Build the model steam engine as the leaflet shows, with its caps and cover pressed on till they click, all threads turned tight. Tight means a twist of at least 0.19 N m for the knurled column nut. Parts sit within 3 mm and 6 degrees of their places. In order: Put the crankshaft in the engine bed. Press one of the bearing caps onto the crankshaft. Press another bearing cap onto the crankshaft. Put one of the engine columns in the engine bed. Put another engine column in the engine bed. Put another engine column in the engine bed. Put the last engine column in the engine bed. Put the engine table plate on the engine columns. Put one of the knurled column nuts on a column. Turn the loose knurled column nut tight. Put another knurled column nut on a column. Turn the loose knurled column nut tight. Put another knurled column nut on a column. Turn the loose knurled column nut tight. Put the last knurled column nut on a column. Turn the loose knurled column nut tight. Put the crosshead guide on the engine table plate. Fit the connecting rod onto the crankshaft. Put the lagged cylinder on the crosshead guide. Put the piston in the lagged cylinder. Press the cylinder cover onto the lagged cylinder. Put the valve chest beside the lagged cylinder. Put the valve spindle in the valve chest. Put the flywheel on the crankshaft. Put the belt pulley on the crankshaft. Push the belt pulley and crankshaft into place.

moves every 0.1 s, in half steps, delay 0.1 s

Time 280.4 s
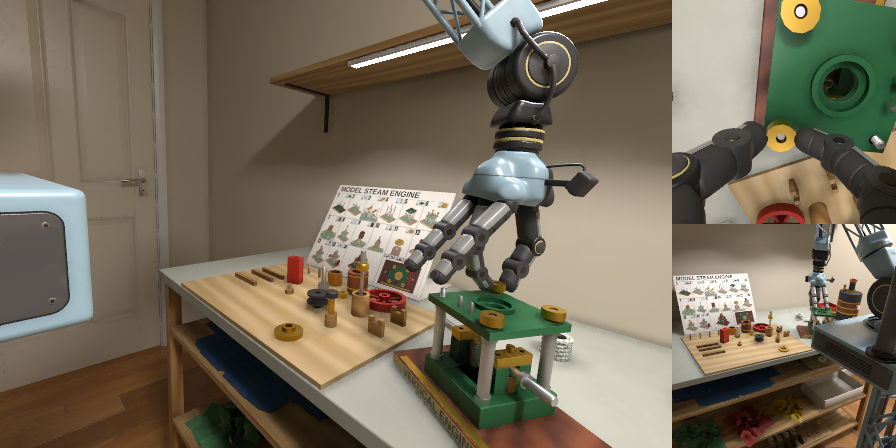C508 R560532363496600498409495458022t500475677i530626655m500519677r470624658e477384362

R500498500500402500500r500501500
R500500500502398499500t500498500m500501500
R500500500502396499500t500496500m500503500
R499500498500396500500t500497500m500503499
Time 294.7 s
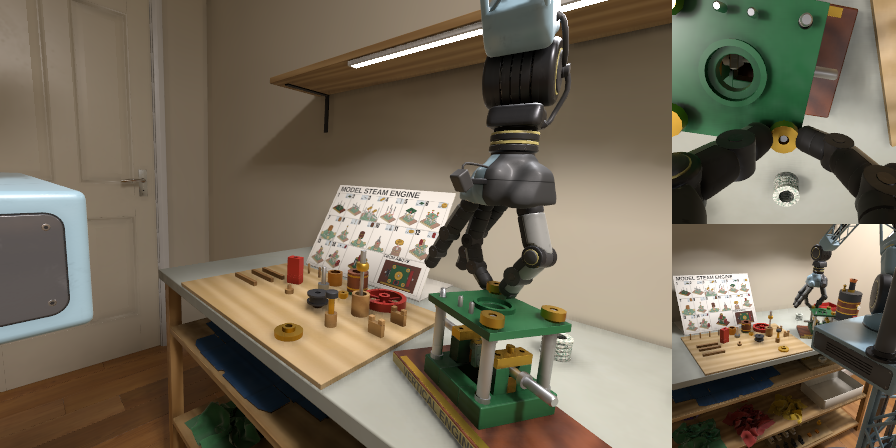C508 R560533364500600500466500594016t500479675i530608670m500519678r470597675e504381305

R500500500500584500500
R500500500500586500500
R500502500500588500500
R500502500498588501500
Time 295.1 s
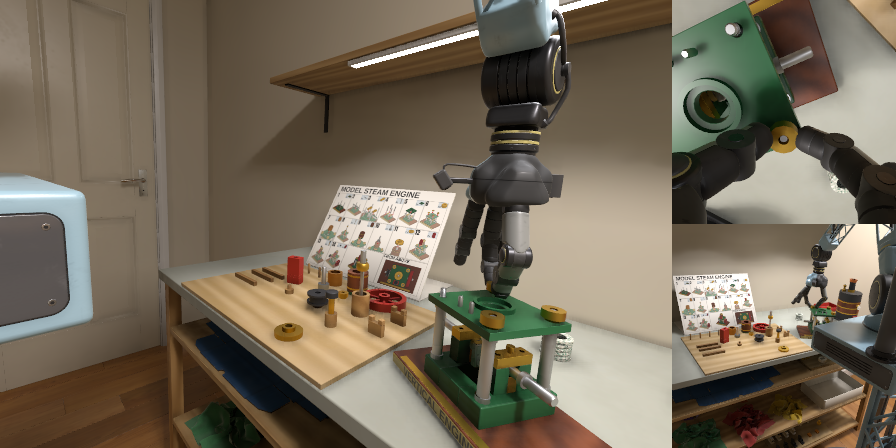C508 R560533364500600501525499597016t500479675i530608670m500518678r470595676e500379312

R500500500498570501500e489496527
R500500500498536501500
R500500500500510500500
hold
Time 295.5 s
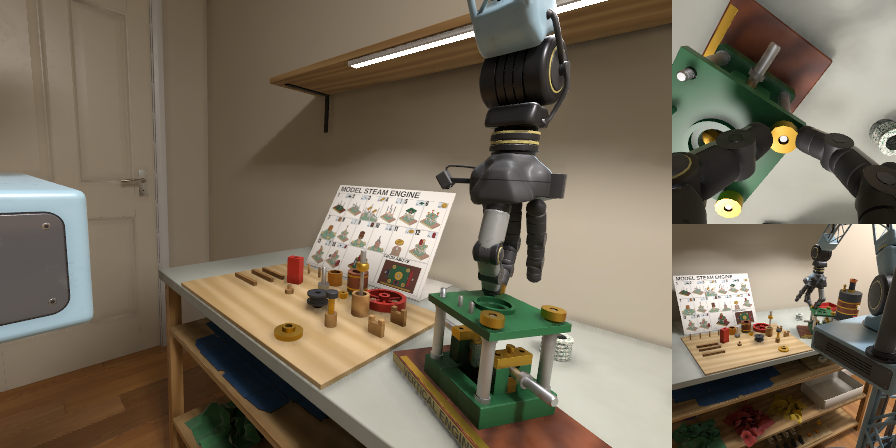C508 R560533364500600500567500574016t500479675i530608670m500518678r470595676e497378317

hold
R500502500498532501500
R500502500498566501500
R500502500500588500500
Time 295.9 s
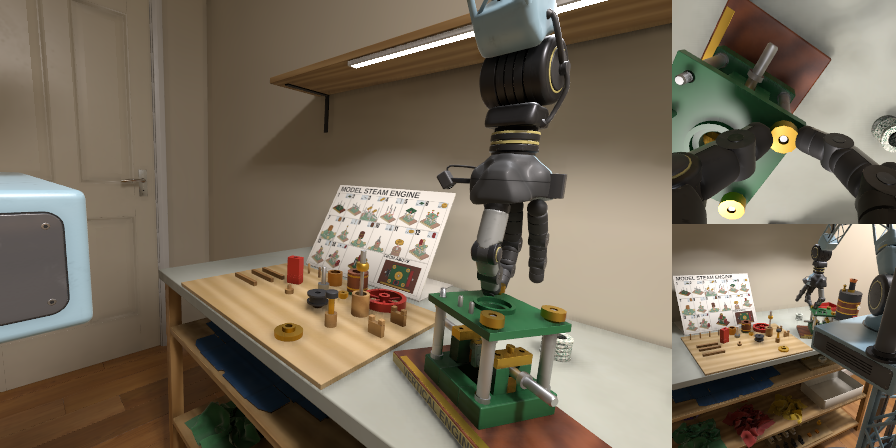C508 R560533364500600500574500567016t500479675i530608670m500518678r470595676e497377318

R499502498500594500500
R500500500498566501500
R500500500498526501500
hold
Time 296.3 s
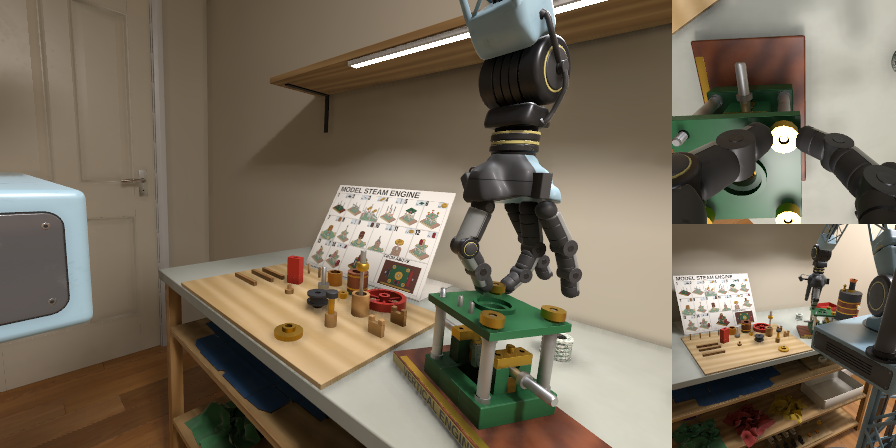C508 R560533364500600500599500515016t500479675i530608670m500518678r470595676e493377326

hold
R499500498500536500500
R499500498500564500500
R499500498499550498500
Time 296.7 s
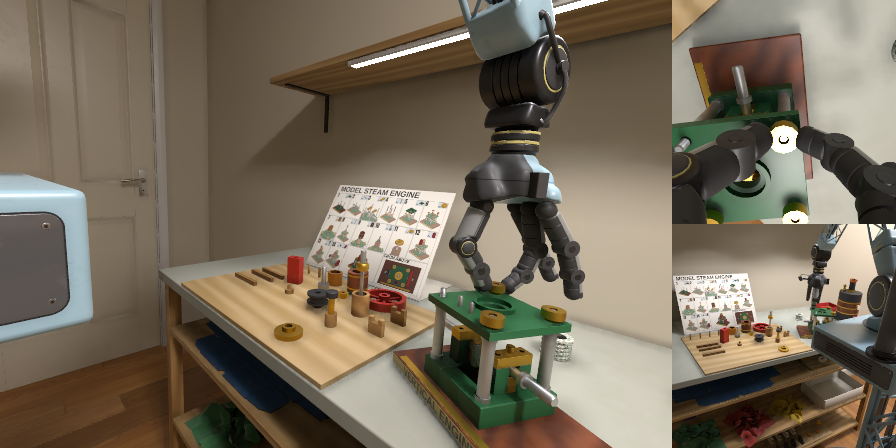C508 R560533364500600500600500503017t500479675i530608670m500519678r470595676e493377327

hold
hold
R500502494
Rt500527487m500456474
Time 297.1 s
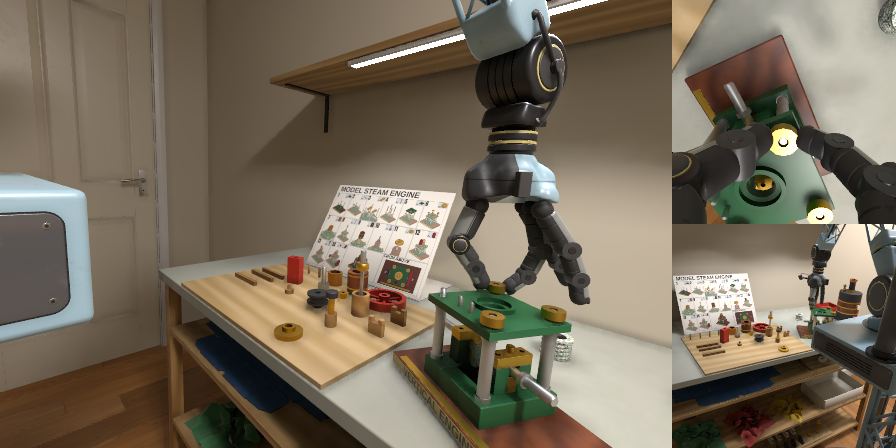C508 R560533364501600501599499483017t500479675i530608670m500519678r470595676e491376329

R500498494t500509497m500483494
R500496494499498503500t500499500m500500501
R499494496499472498500m500501500
R499494496498442494500
R499496498500418494500t500500499m500501499
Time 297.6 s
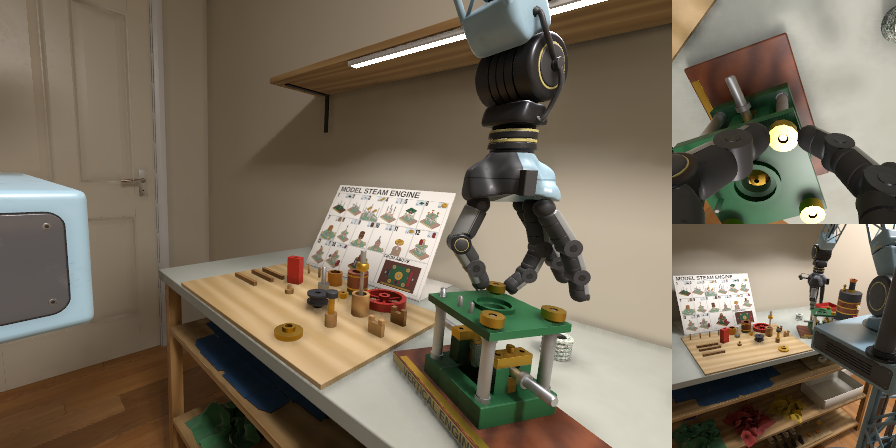C508 R560532364502600501600498497022t500477675i530608670m500521679r470595676e491376328

R500498500501406497500t500498499m500502499e519500451
R500500500500404500500t500495500i500505496m500506499r500510495
R500500500500404500500t500494501i500509493m500505500r500517491
R498500501500406500500t500496501i500510492m500503500r500517490
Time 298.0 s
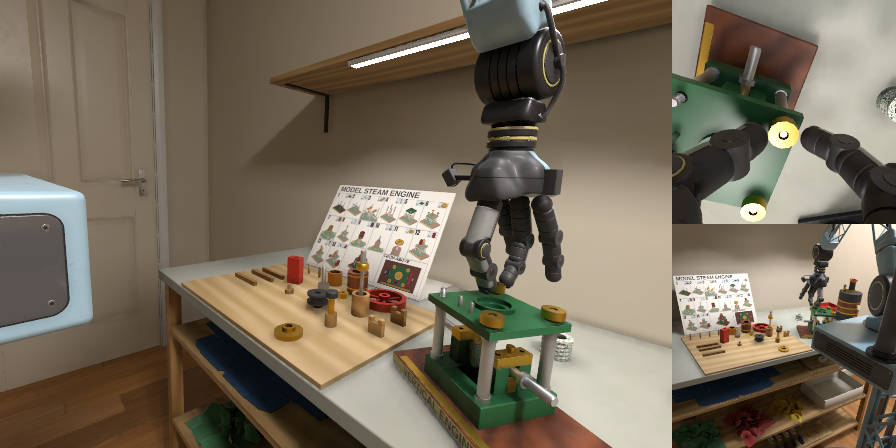C508 R560532364503600503579496561028t500474675i530610669m500525678r470600674e493375320

R499500498500414500500t500499501i500511491r500516489e527510450
R502502499498430501500i500509493r500514490
R503506501494462502500i500506495r500511492
R501508504492490503500r500506495
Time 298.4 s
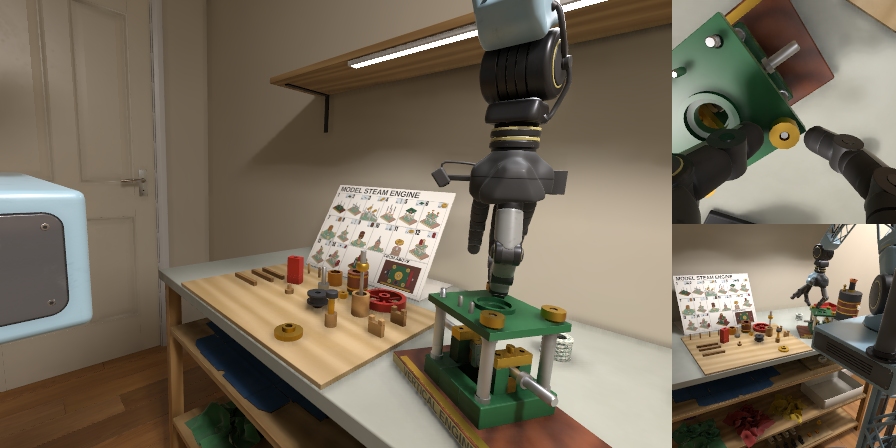C508 R560532364501600503533497594032t500472676i530623658m500527678r470621660e499377311

R499506503
Ri500504497r500502498
hold
Ri500503497
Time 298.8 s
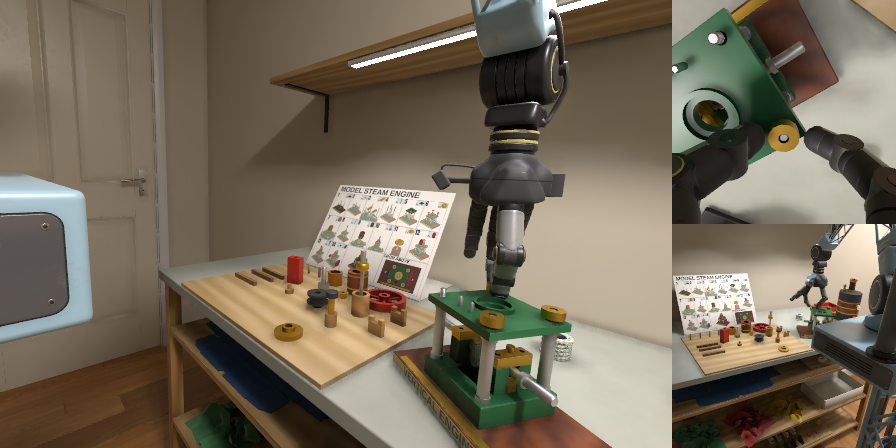C508 R560533364500600500532500595031t500473676i530623659m500527678r470622659e500379312

Rt500502501m500497500r500502498
Rt500504501m500494500r500502498
R500502500500500500500t500504500
Rt500506500m500494500
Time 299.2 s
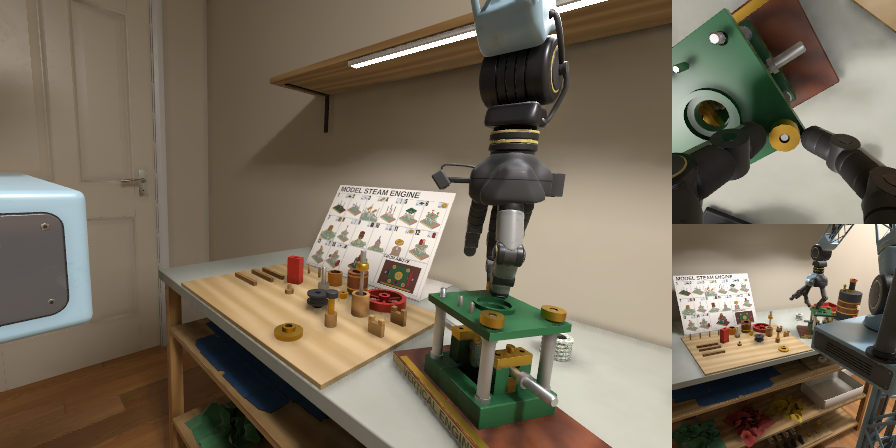C508 R560533364500600500532500595026t500474676i530625657m500523678r470622660e500378312

Rt500506500m500499500
Rt500506500
Rt500510496i500498502m500482493r500502498
Rt500523489i500493506m500461480r500499501
Rt500534481i500493506m500445464r500495504
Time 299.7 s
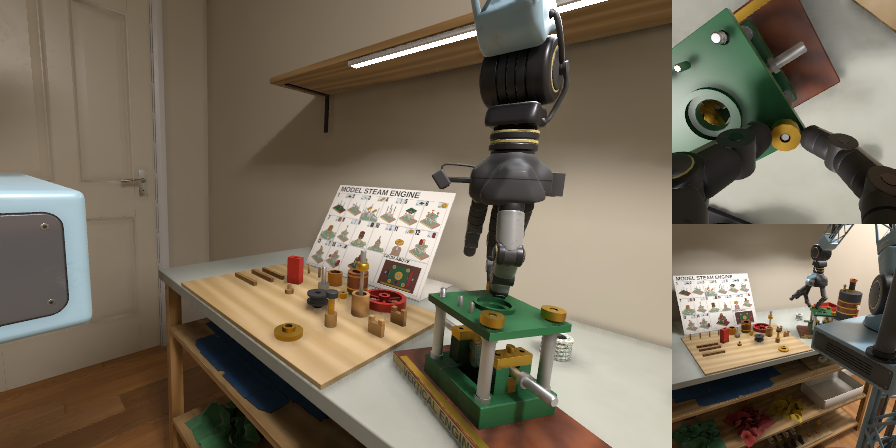C508 R560533364500600499531500595021t500478676i530624657m500523679r470621660e500379312

Rt500536480i500492506m500444462r500493506
Ri500492506m500443461r500492506
R499502503i500492506r500492506
Ri500492505r500493505
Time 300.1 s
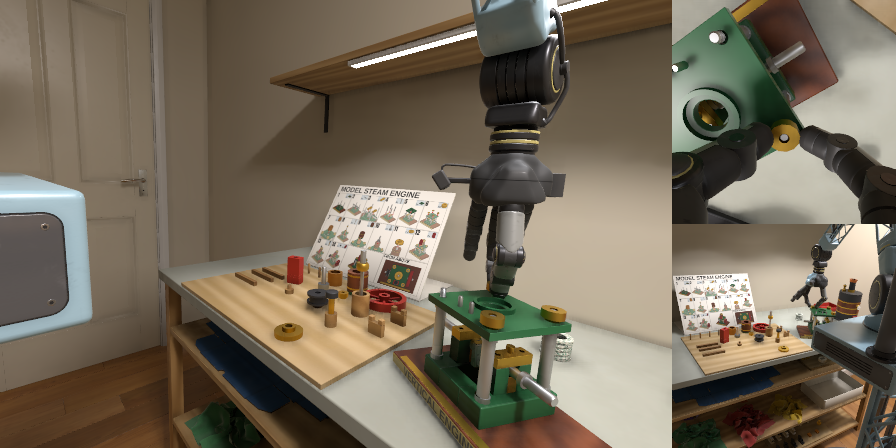C508 R560533364501600501531499595019t500479675i530615665m500522679r470614666e500378312

Ri500492505
Ri500492505r500498501
Ri500492505
Ri500492504r500499501
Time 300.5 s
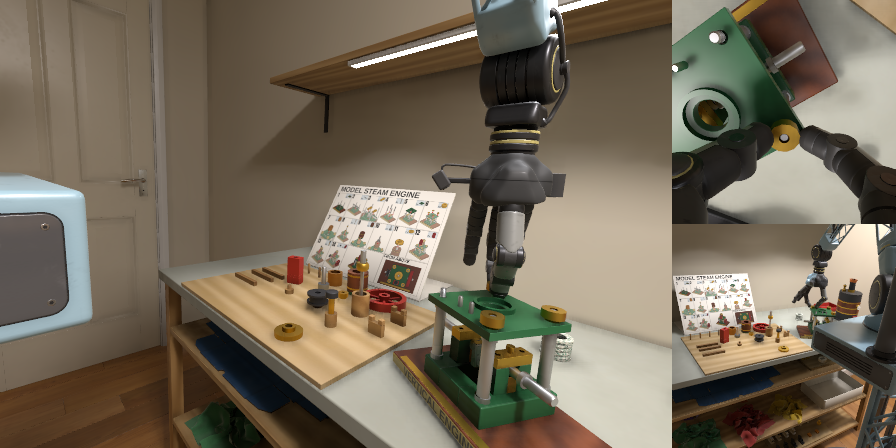C508 R560533364501600501531499595019t500479675i530605671m500522679r470608671e500378312

R499502503499514503500i500495502r500496502
R499502503499548503500
R501502502498570501500i500497501r500498501
R504502501496550499500r500497502
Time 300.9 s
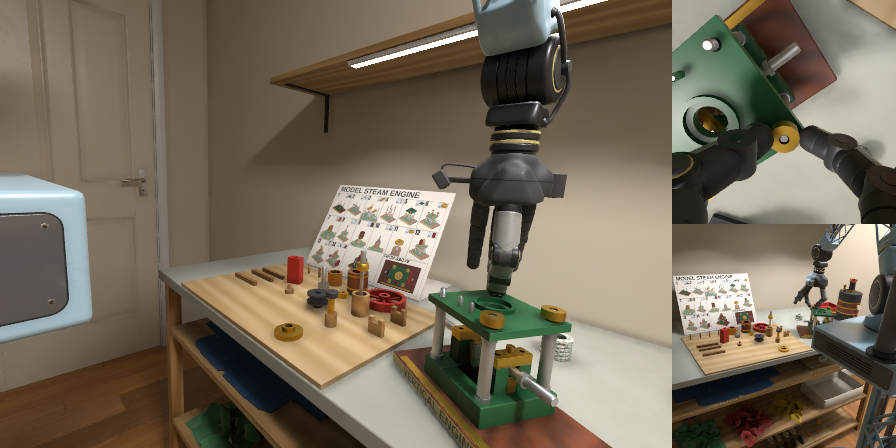C508 R559533364500600502544499590020t500479675i530598675m500522679r470604672e499378313

hold
hold
R506502498498538501500r500500499
R506502498498566501500
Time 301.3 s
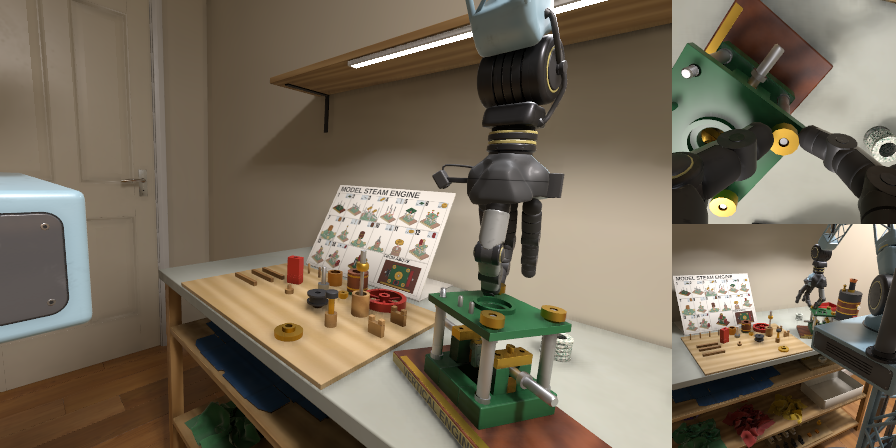C508 R559533364500600501561499579019t500479675i530595676m500522679r470601674e498378316

R504502499496552501500r500499500
R503502501496522501500m500447464r500495502
hold
hold
